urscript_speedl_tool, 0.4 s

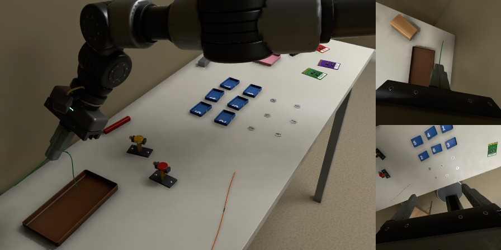R 229 346 914, 0 100 0, 67 0 74, 110. L -259 503 602, -54 81 -25, -75 -32 58, 0. Camera 661, 0 59 81, 100 0 0

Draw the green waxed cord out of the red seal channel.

speedl(in_tool([0.000, 0.000, 0.000, 0.00, 0.00, 0.00]), a=5) # right
rq_move(0) # right
speedl(in_tool([-0.059, -0.076, 0.082, -0.09, -0.10, 0.12]), a=5) # left
rq_move(255) # left
